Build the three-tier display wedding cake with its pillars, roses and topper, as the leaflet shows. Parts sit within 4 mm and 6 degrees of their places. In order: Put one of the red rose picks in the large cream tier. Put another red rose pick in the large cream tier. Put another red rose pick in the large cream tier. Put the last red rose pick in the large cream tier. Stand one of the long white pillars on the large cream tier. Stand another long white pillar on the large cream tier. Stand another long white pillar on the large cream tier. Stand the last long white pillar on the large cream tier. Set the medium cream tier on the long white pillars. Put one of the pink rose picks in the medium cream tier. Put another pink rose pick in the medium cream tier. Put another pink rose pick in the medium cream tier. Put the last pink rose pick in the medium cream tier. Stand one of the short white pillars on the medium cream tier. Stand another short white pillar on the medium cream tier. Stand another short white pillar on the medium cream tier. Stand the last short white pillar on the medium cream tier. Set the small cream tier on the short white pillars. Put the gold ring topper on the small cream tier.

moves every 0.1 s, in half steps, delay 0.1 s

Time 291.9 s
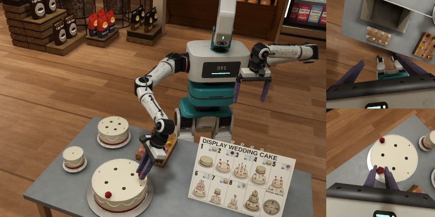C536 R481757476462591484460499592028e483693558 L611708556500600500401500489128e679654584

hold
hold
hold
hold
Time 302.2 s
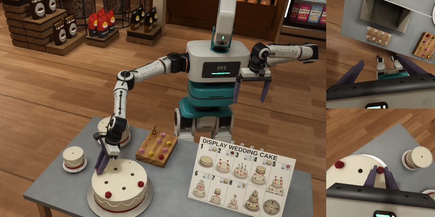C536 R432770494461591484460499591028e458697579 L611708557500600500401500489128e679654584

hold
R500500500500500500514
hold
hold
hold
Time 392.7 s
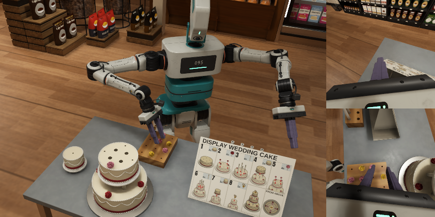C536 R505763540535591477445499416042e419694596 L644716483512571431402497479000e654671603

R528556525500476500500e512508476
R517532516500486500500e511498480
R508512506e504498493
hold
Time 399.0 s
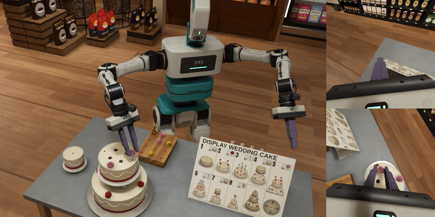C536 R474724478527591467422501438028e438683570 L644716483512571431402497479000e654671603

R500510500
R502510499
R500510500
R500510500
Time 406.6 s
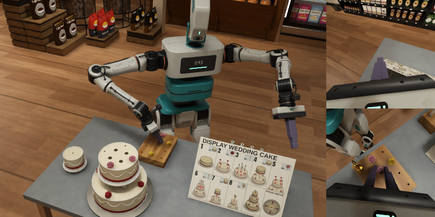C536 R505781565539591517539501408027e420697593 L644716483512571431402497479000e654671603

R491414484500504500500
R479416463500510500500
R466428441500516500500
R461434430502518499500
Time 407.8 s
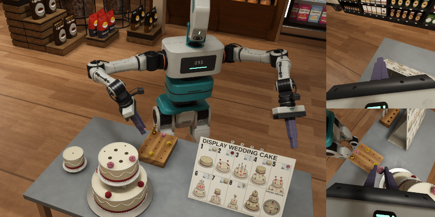C536 R482735528543590503504501400027e420691593 L644716483512571431402497479000e654671603

R449446425499524502500
R443450427499528502500
R441456428499530502500
R437464429498532501500
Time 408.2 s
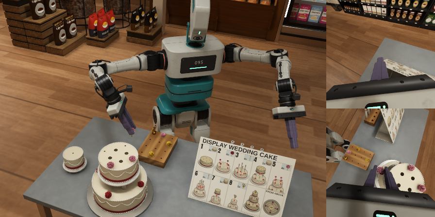C536 R470723512542591494484501401027e424687586 L644716483512571431402497479000e654671603

R434476432498536501500
R432488439499536502500
R432496445499536502500
R435504448499536502500
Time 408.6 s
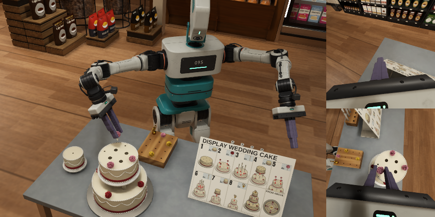C536 R455718499539591484460501409027e428684580 L644716483512571431402497479000e654671603

R438510453499534502500
R457524469499524502500
R478532483498512501500
R492522494
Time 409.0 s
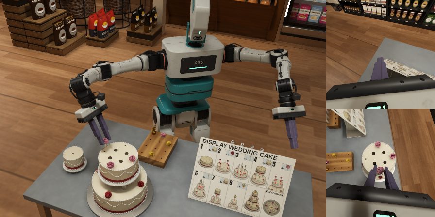C536 R444722491534591476442501419027e430684577 L644716483512571431402497479000e654671603

R498508499
hold
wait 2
R500504500502500499500
R501510502
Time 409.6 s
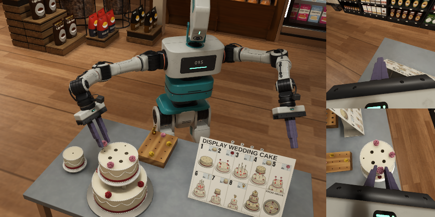C536 R444724490534591475441500419027e430685578 L644716483512571431402497479000e654671603

R501512502
R500510500
R500510500
R500512500
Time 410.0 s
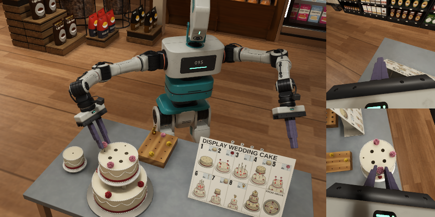C536 R444726490534591476441501419027e430686578 L644716483512571431402497479000e654671603

R500512500
R500510500
R500510500
R500510500
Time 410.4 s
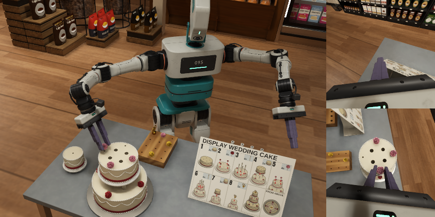C536 R444728490534591476441501419027e429687579 L644716483512571431402497479000e654671603

R500510500
R500510500
R500510500
R500510500e498496501
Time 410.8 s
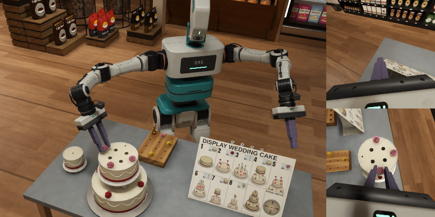C536 R444731490534591476441501419027e429687579 L644716483512571431402497479000e654671603

R500510500
R500508500
hold
R500502500
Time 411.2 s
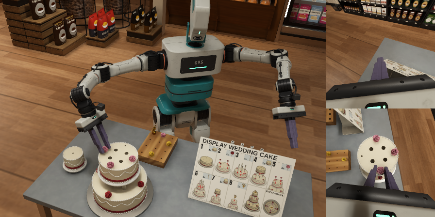C536 R444733490534591476441501419027e428687580 L644716483512571431402497479000e654671603

hold
hold
R500500500500500500515
hold
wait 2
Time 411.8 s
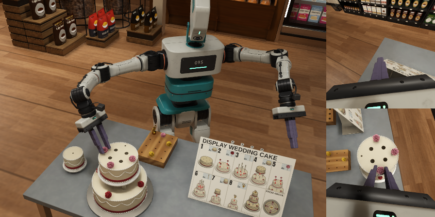C536 R444733490534591476441501419035e428687580 L644716483512571431402497479000e654671603

R500498500
R500482500
R501460502500498500500
R511442516500492500500
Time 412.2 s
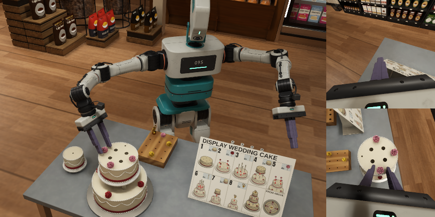C536 R444730491535591476441501419042e428687579 L644716483512571431402497479000e654671603

R524438531500484500500
R537472549500476500500
R548512565500468500500
R550534573502464499500
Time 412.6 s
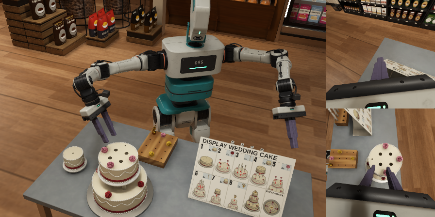C536 R450722499537591481453500412042e427685581 L644716483512571431402497479000e654671603

R553540574502464499500
R555540574502464499500
R555540575501462498500
R555540575501462498500
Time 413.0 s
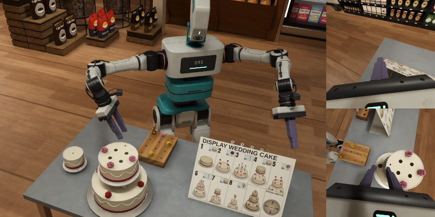C536 R462730514541591492479500402042e421689590 L644716483512571431402497479000e654671603

R553540574499464498500
R553540574500464500500
R553540574502462499500
R553538574502462499500
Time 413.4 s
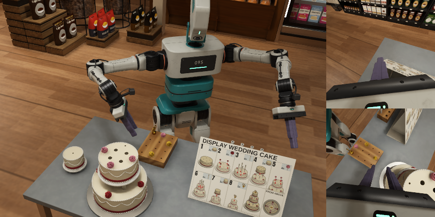C536 R474739531541591503507500400042e418691596 L644716483512571431402497479000e654671603

R550538573501464498500
R550538573501464498500
R550538573502464499500
R550538573500464500500
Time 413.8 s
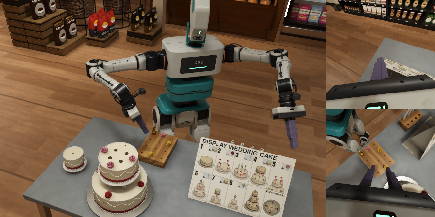C536 R486747547539591515535500406042e417692598 L644716483512571431402497479000e654671603

R550538571500464500500
R548538571502464499500
R548538571501464498500e510500478 Le500500500
R548538571499466498500
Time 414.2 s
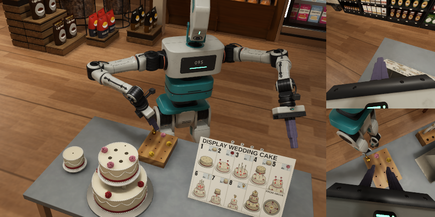C536 R498756562533591525559501419042e419693596 L644716483512571431402497479000e654671603

R547540569500466500500
R541556563502470499500
R535570548500476500500
R521566529500484500500
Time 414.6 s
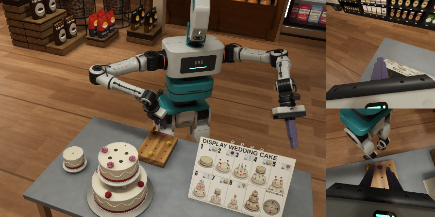C536 R508767576527591533577501436042e422695588 L644716483512571431402497479000e654671603

R507550510
R501526502
R499508498
R499500498
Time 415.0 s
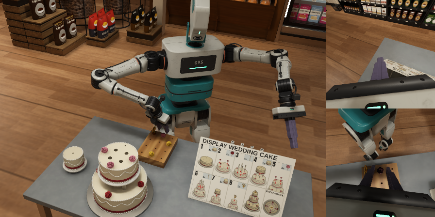C536 R510776579525591534580501440042e425698584 L644716483512571431402497479000e654671603

hold
hold
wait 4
R502504499499500498500
R502510499
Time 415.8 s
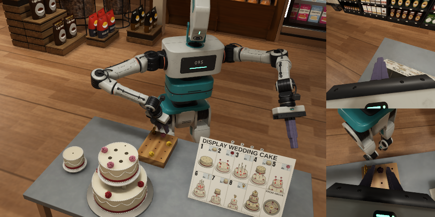C536 R510776579525591534580500440042e425698584 L644716483512571431402497479000e654671603

R501522502
R501530502
R500532500
R502528499
